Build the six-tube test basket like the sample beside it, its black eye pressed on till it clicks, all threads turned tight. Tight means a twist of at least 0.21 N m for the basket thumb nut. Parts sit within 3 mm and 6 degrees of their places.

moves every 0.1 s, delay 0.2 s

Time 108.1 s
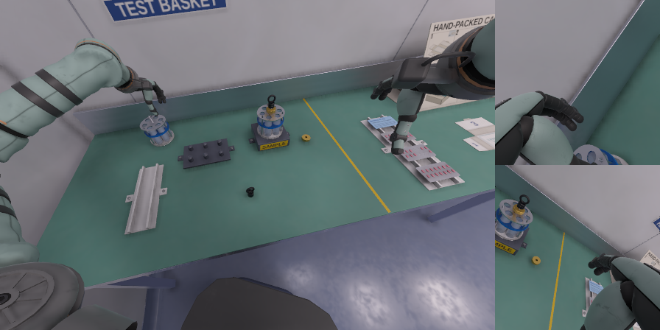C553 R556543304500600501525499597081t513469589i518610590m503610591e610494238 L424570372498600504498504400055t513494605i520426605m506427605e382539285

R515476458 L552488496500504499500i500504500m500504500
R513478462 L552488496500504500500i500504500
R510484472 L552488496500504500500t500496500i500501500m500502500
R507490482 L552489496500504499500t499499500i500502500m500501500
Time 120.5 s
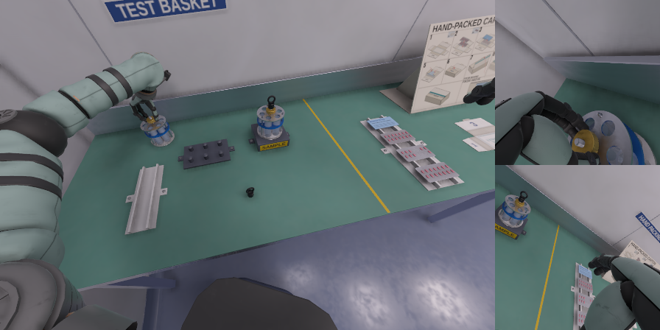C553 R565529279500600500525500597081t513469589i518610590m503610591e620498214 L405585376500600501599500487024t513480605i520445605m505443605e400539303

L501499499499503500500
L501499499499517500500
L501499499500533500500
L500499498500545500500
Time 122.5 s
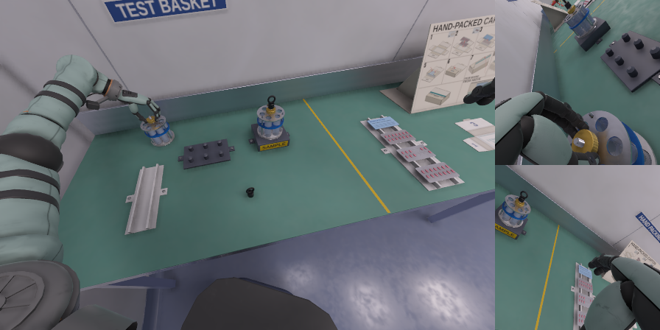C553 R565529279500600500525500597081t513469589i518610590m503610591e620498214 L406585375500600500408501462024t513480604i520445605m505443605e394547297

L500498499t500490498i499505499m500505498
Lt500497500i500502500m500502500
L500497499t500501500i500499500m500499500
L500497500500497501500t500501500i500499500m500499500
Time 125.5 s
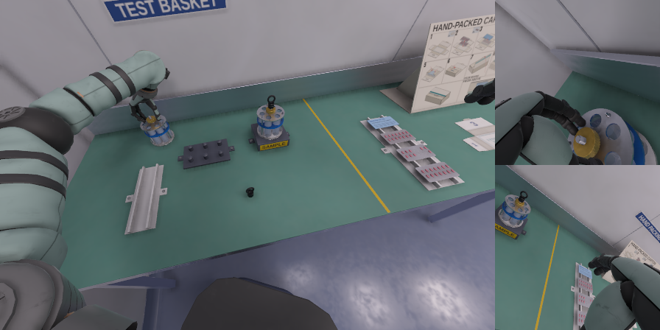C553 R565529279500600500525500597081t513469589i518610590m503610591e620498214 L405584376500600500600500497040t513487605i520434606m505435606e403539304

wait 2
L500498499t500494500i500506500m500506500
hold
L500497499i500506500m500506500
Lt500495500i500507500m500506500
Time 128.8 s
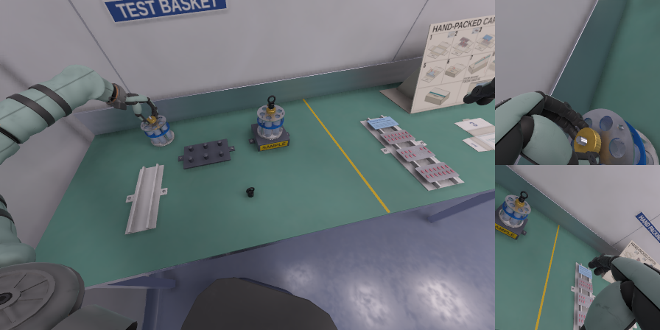C553 R565529279500600500525500597081t513469589i518610590m503610591e620498214 L405585376499600499455499411024t513480604i520443606m505443605e381539284

L501497499501541500500
L502497498501529501500
L503497497500513501500
hold
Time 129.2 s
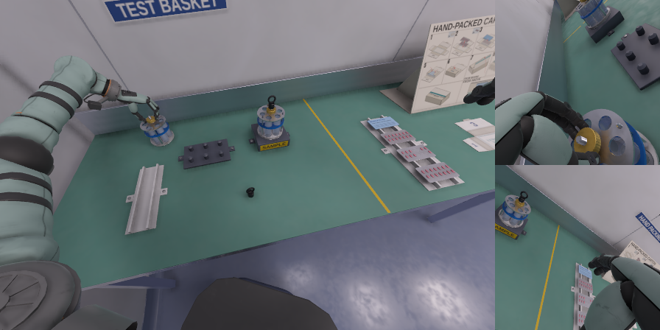C553 R565529279500600500525500597081t513469589i518610590m503610591e620498213 L405585376501600501410501456024t513480604i520443606m505443605e391546295

hold
hold
Li499508498m500505499
hold
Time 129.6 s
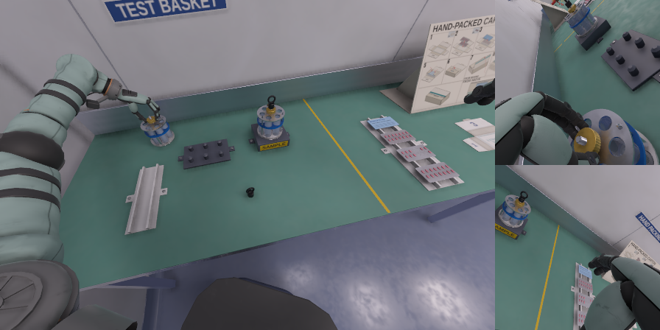C553 R565529279500600500525500597081t513469589i518610590m503610591e620498213 L405585376500600500408500461024t513480604i520443606m505443605e395546298

L501496498
hold
L501496498
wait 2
Lt501480494i498512496m500509497
Lt502473490i497516495m500512495
Lt503472490m500512495
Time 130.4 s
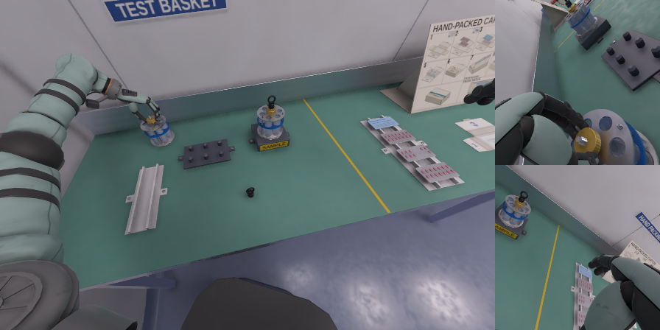C553 R565529279500600500525500597081t513469589i518610590m503610591e620498213 L405585376500600500408500461024t513480604i521443606m505443605e395546298

L501495498t504471489i498517495m500513495
L501491497
L501487497
L501484498
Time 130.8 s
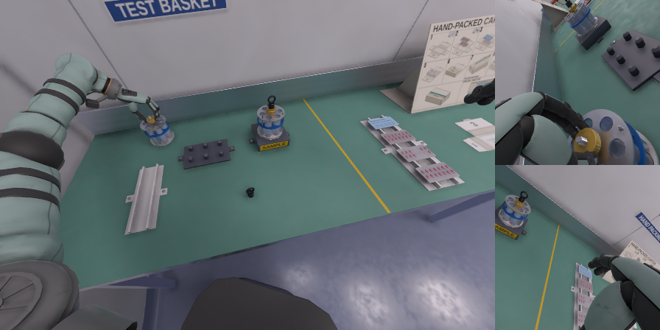C553 R565529279500600500525500597081t513469589i518610590m503610591e620498213 L405584376500600500408500461023t512479604i521444606m506444605e395546298

L502484498
L502488498
hold
hold
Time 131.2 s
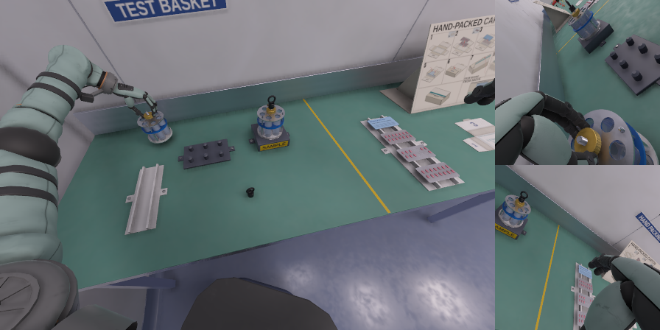C553 R565529279500600500525500597081t513469589i518610590m503610591e620498213 L405579376500600500408500461022t511479604i522444606m506444606e395544298

hold
Lt506471489i496517494
L501496497
hold
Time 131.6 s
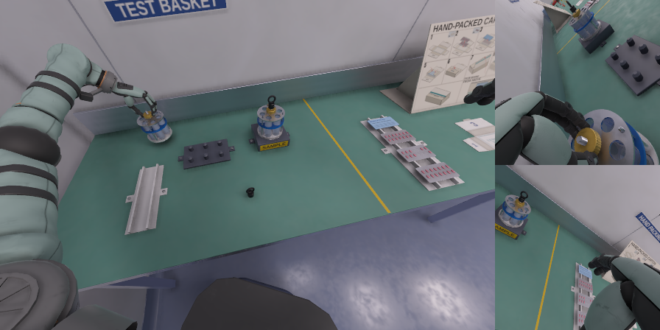C553 R565529279500600500525500597081t513469589i518610590m503610591e620498213 L405579376500600500408500461022t511479604i522444606m506444606e395543298

hold
hold
hold
hold
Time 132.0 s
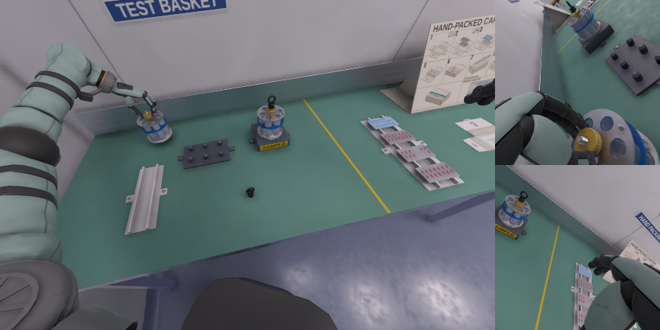C553 R565529279500600500525500597081t513469589i518610590m503610591e620498213 L405579376500600500408500461023t513479604i521444606m506444606e395543298

hold
R502496499501502500500 L508492493
R503492501501506500500 L517488487
R505487502500510500500e496495512 L524487480e480494482
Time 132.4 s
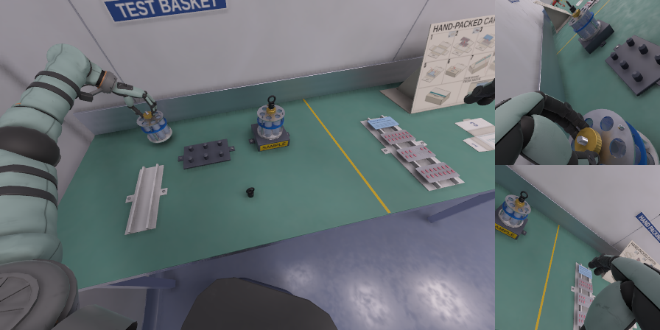C553 R565529279500600500525500597081t513469589i518610590m503610591e620498213 L406579376500600500408500461023t513479604i521444606m506444606e395543298

R506484503500513500500e495494515 L530486475500499500500
R507482504500515500500 L533487473t506471489
R507480505500516500500 L534488474
R507480506500517500500 L534490474
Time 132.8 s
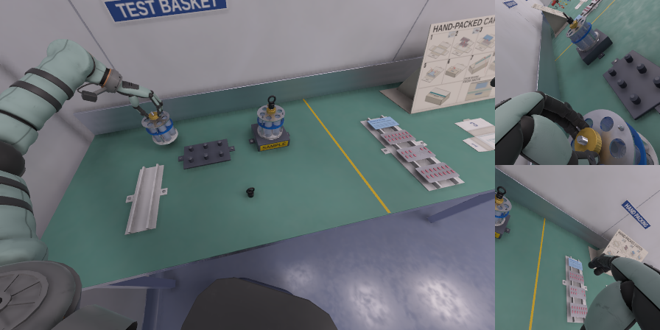C553 R567524281500600500541500591081t513469589i518610590m503610591e618496217 L417575368499600500408499460023t513479604i521444606m506444606e386541290

R507480506501517499500e489489514 L534491473500499499500
R506480505501517499500e489490513 L533492473
R506481505500517500500 L533492473499499499500
R507481505500515500500 L534492473
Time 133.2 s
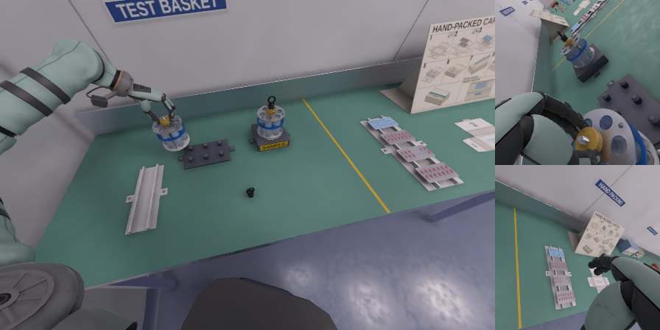C553 R569515284500600500563500578081t513469589i518610590m503610591e614491222 L431572357499600501409500460023t515479604i521444606m506445605e381537283

R506483504501513500500 L534492474
R505488502501510499500 L534492474500499500500t502470488m499512495
R504492500500507499500 L534492473
R502495499 L534492474500499499500
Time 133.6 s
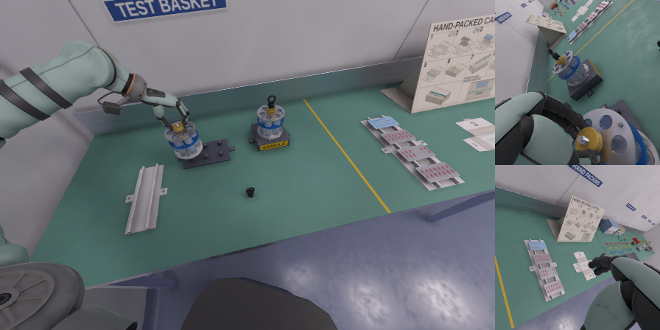C553 R571508287500600500579500562081t513469589i518610590m503610591e608485224 L446570346499600500409499459023t515479604i521444606m506445605e379534281

L534493474
L534493474
L534493474500499500500
L534493474
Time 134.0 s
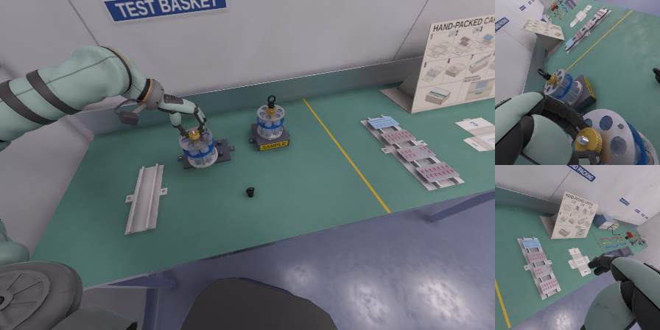C553 R572507287500600500581500558081t513469589i518610590m503610591e606483225 L460569335500600500410500457023t514479604i520444606m506445606e380533282

L534493474
L533492474500499499500
L533493474
L533493474
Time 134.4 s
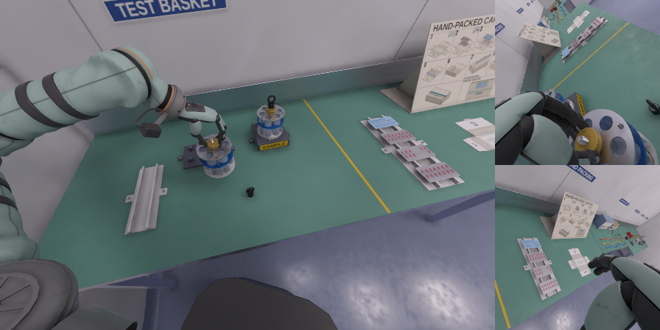C553 R572507287500600500581500558081t513469589i518610590m503610591e606483225 L475567324499600500410500456023t514479604i520444606m506445606e385534288

L533493474500499500500
L533493475
L532493476
L525494480
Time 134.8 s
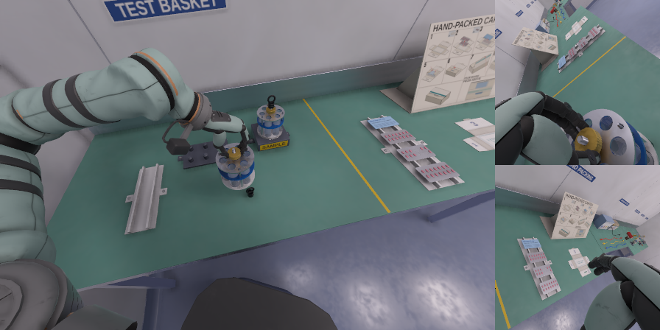C553 R572507287500600500581500558081t513469589i518610590m503610591e606483225 L490565313499600500411500455023t514479604i520444606m506445606e395534298

L517495485t502471489
L509496491
hold
hold
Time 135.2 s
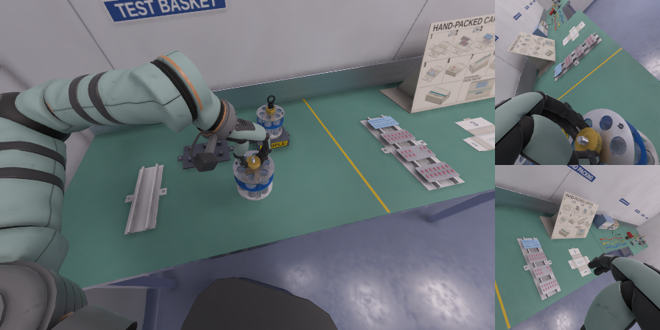C553 R572507287500600500581500558081t513469589i518610590m503610591e606483225 L499564305499600500411500455023t513479604i520444606m506445606e406533306

hold
hold
hold
R501499498 L499498499
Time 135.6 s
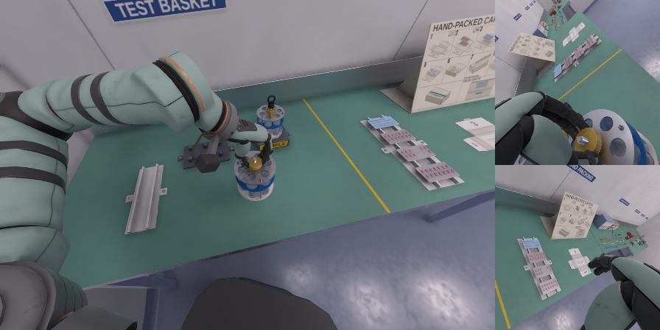C553 R572507287500600500581500558081t513469589i518610590m503610591e606483225 L500564305500600500411500455023t513479604i520444606m505445606e407533306

L499498500
hold
R500498498
hold
